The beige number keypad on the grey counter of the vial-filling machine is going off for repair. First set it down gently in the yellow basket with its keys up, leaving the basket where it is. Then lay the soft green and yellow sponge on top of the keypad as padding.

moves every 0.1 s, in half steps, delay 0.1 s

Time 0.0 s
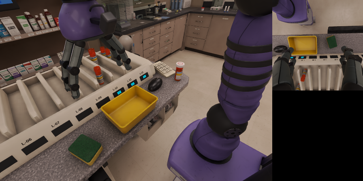C540 R477541316500600500429500430126t518426647i518574647m482574647r482426647e556503318

hold
Rt500498499i500503499m500503499r500497499
Rt500490495i500510495m500510495r500490495
Rt500481488i500520489m500520489r500480489
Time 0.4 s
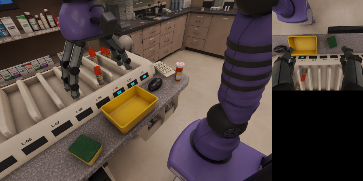C540 R477541316500600500429500430126t518425646i518575646m482575646r482425646e556503318

Rt500477483i500524484m500524484r500476484
Rt500482485i500520486m500520486r500480486
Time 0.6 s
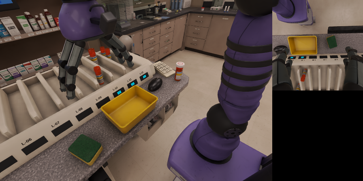C540 R477541316500600500429500430126t518408636i518591638m482591638r482409638e556503318

hold
hold
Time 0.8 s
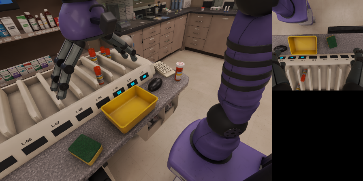C540 R477541316500600500429500430126t518401629i518599631m482599631r482401631e556503318

hold
R502500501t500501501i500500499m500500499r500500499
R508502515500506500500t500506505i500493504m500493504r500507504
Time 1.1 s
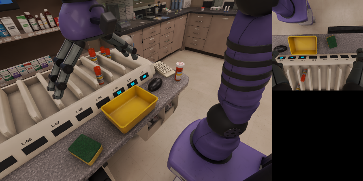C540 R477541316500600500429500430126t518399627i518602629m482602629r482398629e556503318

R518506532500514502500t500512510i500487508m500487508r500513508
R532512554500524502500t500511509i500488507m500488507r500512507
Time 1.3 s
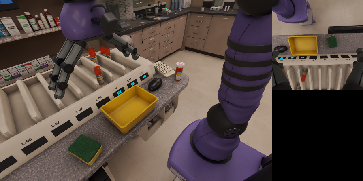C540 R477542317500600500428500431126t518401628i518600630m482600630r482400630e557503318

R543516572500534502500t500503502i500493504m500493504r500507504
R549520589500540502500t500513506i500477510m500477510r500523510
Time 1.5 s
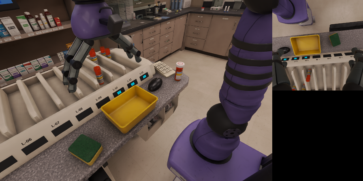C540 R481543323499600500422500437126t518409636i518591635m482591635r482409635e561502318

R555522597501544504500t500503501i500496502m500496502r500504502
R558522601501544504500t500511506i500484507m500484507r500516507
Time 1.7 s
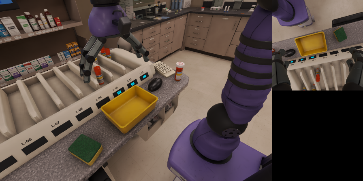C540 R486545332498600500414499450126t518411637i518586638m482586638r482414638e567502319

R558522601500544502500t500502503i500503500m500503500r500497500
R556524601500546502500t500497499i500508497m500508497r500492497
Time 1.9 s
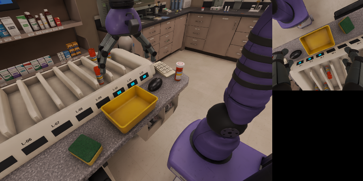C540 R492548343497600501406497465126t518416639i518579641m482579641r482421641e572501318

R556524599500546502500t500493497i500512495m500512495r500488495
R556522599500544502500
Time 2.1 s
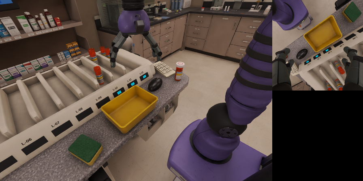C540 R499551355496600501402496482126t518418641i518580642m482580642r482420642e575501318

R556522599503544503500i500503498m500503498
R556522599503544503500t500499499r500499499
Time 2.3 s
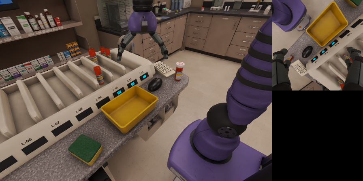C540 R505553366495600501400495499126t518413639i518587639m482587639r482413639e576501318

R556522599500544502500
R556524601500546502500
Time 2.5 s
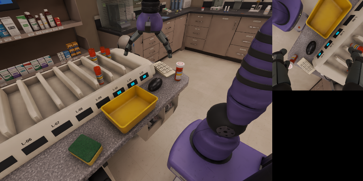C540 R511556377494600503402494516126t518412638i518588638m482588638r482412638e576501319

R556524601502546501500
R556524599502544501500
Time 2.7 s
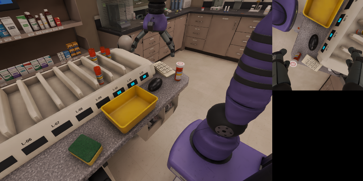C540 R517559388494600504406493533126t518412638i518588638m482588638r482412638e573501321

R554526600501544504500
R555530597501544504500
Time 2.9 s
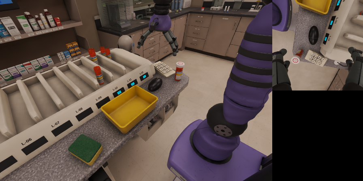C540 R525562402494600505415492553126t518412638i518588638m482588638r482412638e568502327

R554532594502544501500
R548536583502540501500
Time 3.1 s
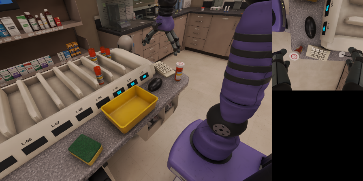C540 R530564410493600506423491563126t518412638i518588638m482588638r482412638e566502329

R537538567502532501500
R525532541500522502500
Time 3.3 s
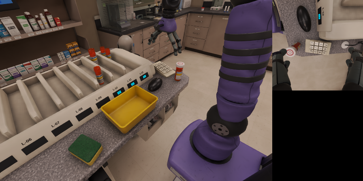C540 R536570421494600507436490576126t518412638i518588638m482588638r482412638e561504337

R512524524500516502500
R504516509502508500500
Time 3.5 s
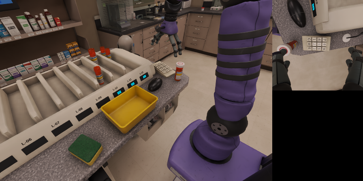C540 R539573425494600508442490581126t518412638i518588638m482588638r482412638e560505340

R502508501502504500500
R500502498
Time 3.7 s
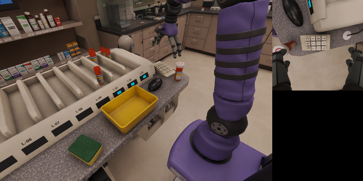C540 R539575426494599509444490582126t518412638i518588638m482588638r482412638e560505339

hold
R500500500
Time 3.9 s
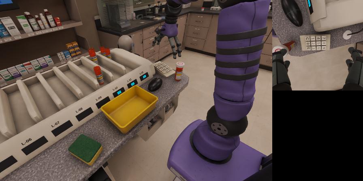C540 R539575426494599509445489583126t518412638i518588638m482588638r482412638e560505339

hold
R500502500
R493514498500498500500
